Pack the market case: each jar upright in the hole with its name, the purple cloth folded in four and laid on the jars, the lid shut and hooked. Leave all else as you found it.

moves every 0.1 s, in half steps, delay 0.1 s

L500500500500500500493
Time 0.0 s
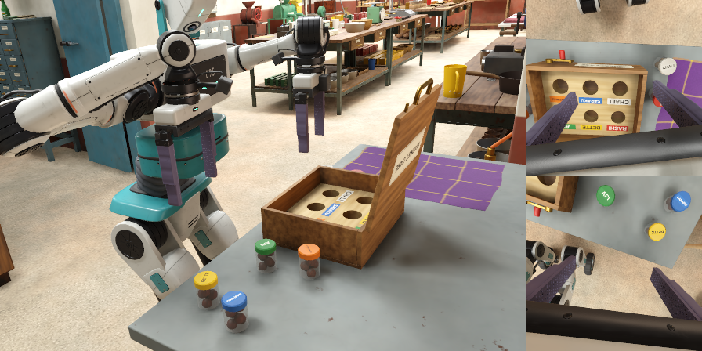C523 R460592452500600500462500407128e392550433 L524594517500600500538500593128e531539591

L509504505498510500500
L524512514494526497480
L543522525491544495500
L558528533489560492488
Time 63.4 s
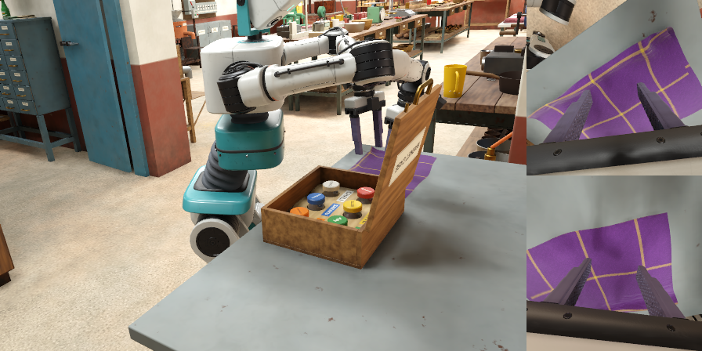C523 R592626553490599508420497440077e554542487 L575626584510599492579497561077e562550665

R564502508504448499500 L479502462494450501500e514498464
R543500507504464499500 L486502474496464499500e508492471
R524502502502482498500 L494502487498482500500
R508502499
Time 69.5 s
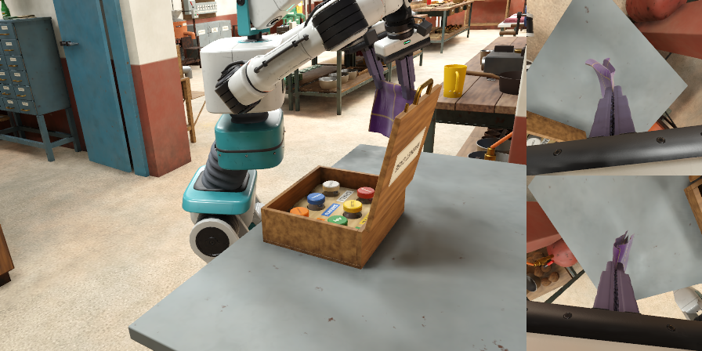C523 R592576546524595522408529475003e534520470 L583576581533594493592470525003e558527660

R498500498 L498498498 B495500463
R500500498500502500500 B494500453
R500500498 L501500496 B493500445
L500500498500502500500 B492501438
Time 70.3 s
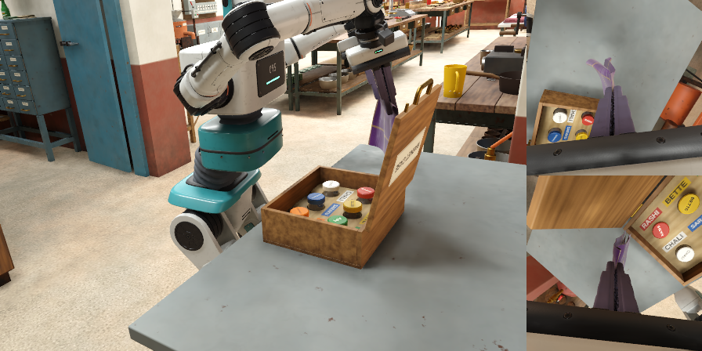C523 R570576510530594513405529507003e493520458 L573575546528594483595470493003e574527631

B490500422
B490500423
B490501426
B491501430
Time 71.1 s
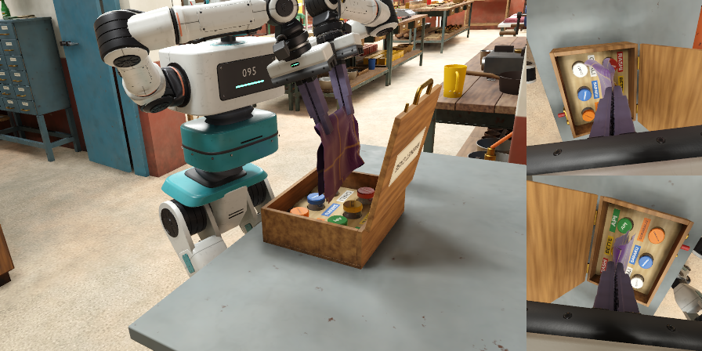C523 R527576478533594499416529546003e434520463 L544576510519594473584470454003e581527585

R502500500 B496500471
L502500502 B498500482
R502500500 B499500492
R504500501
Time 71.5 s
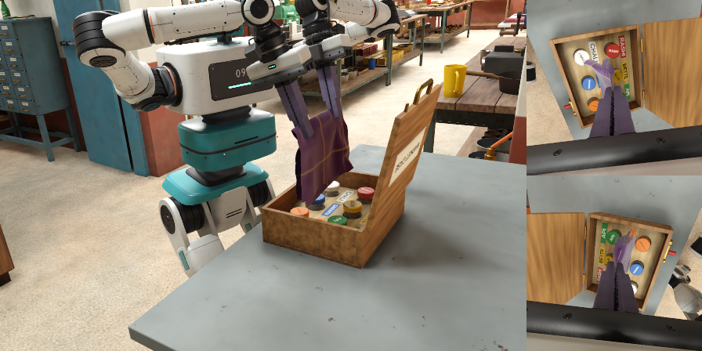C523 R517575474533594497420530552003e422520467 L538575505517594471580470448003e580527575

hold
hold
L500500500
hold
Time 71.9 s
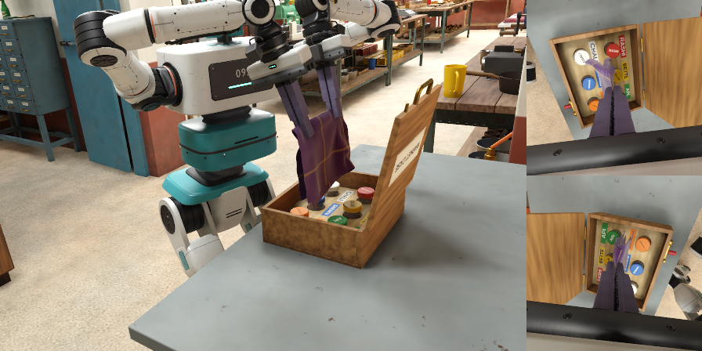C523 R518575474532595497420529552003e422520468 L538575505516594471580470448003e580527575

hold
R517504493 L517504493
R535508485498500498500 L537508485498500498500
R558514475 L558514475498500498500
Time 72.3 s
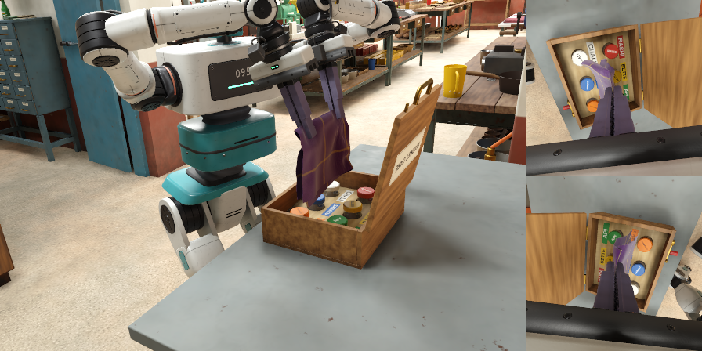C523 R520576473533594497420529552003e423520468 L540576504517594471580470448003e580527576

R576518469497500495500 L574518469499500496500
R584526466497500493500 L584526466497500495500
R577532469495502493500 L577532469495500493500
R536546489493502491500 L536546491493500491500
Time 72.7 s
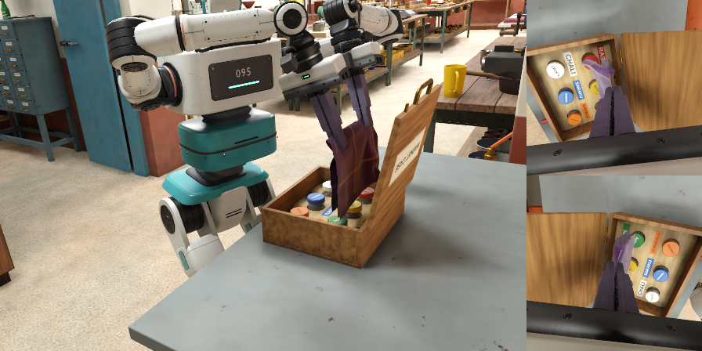C523 R536581467535594495421532552003e436523468 L556581497519593469579467448003e584533578

R490556513494500489500e470510487 L490558515493500491500e508516511
R460558526494500489500 L460558526493500491500
R453556531495500491500 L453554531495500491500
R452556533495500493500 L450556533497500493500
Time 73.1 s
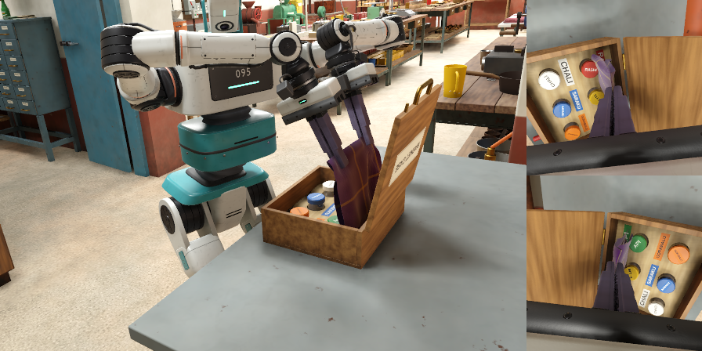C523 R534593470542590490424541550003e433526466 L554593500526590465576459450003e586537580

R451556531495500493500 L450558533497500493500
R451556531497500493500 L450558533497500493500
R450558533497500493500 L451556531497500493500
R451556531495500493500 L453554531497500493500
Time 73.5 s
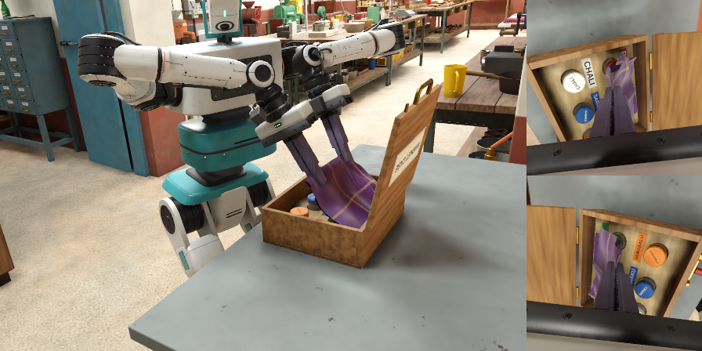C523 R523605477547587487426547549003e423529464 L543605507531587462574453452003e585540576

R453552529495498493500 L455552530495502493500
R464540525 L464542525e477512462
R477528517499500496527 L475530516499500496527
R489514508 L489514508
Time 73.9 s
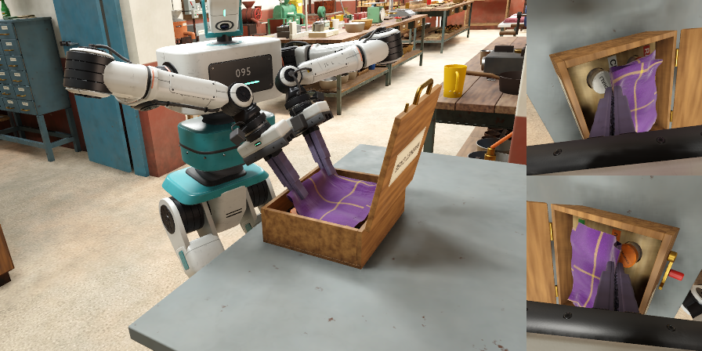C523 R515615482551585485428552546003e416534462 L534615513534585459572448453003e581544567

R495506503
hold
L500500500
hold
hold
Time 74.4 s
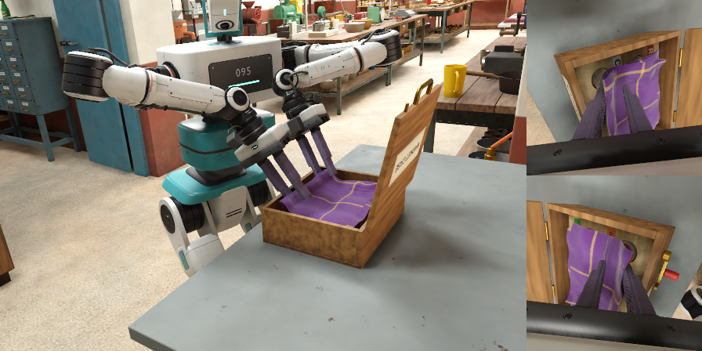C523 R514617483552584485429552547030e415536461 L533616514535584459571448453030e580545565

hold
R490474500 L495474509
R482444501e469466516 L493448519500500502506
R492414499496500497500e470450522 L510432538504500511500
R515398494493502495500 L537432552511500520516
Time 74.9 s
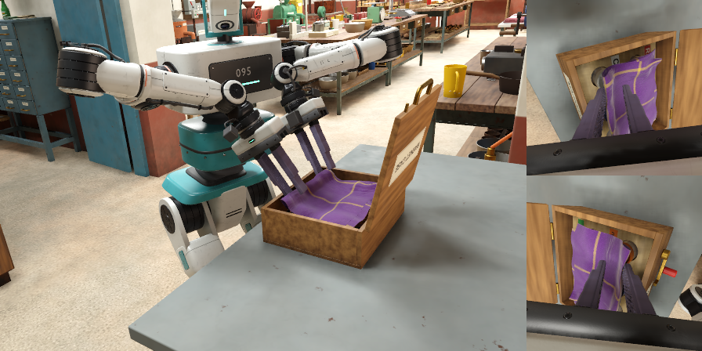C523 R512611483552584484429553547030e412532463 L532611515534585459572448453030e580542566

R551402485489504492500 L566456557518500529500
R576418479487504490500 L585484555521500536510
R593422476488504488500 L597498555522500540500
R597418472486504486497e564466518 L599498555522502540505
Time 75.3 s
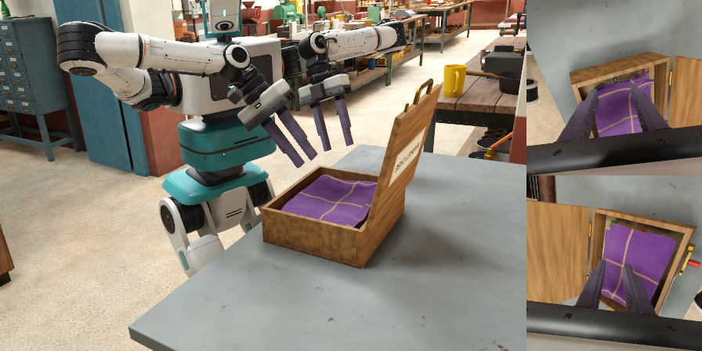C523 R521590480556580477433560544030e415523466 L545601527516594470580470448056e592543596

R597416472484504483500e563466522 L582496547517502533500
R597416474484504483500e563470524 L559496535513500524500
R595418472484506483500 L533498519508500511500
R595416472484506483500 L513500508
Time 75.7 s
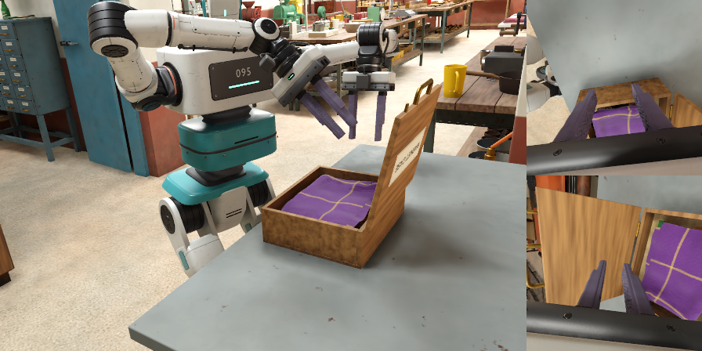C523 R542572475563571468441571539027e430515471 L563600537490598482584499446061e593550619

R595416474484504485500
R593418474484504485500
R578432478486504486500
R557450484489502490500
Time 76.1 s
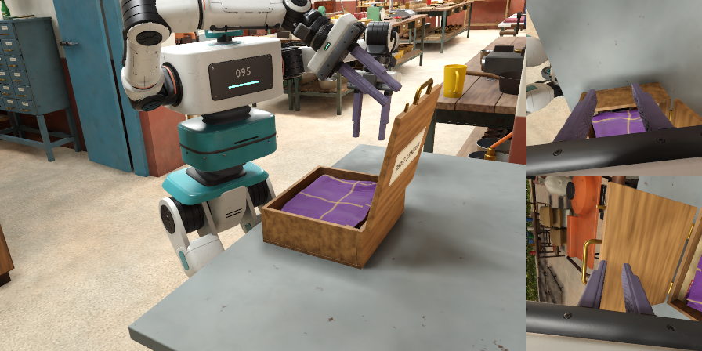C523 R563554469568560458450580533027e445512477 L564600538489598484584500445061e593550620

R530472490
R509490495499500496500
hold
hold
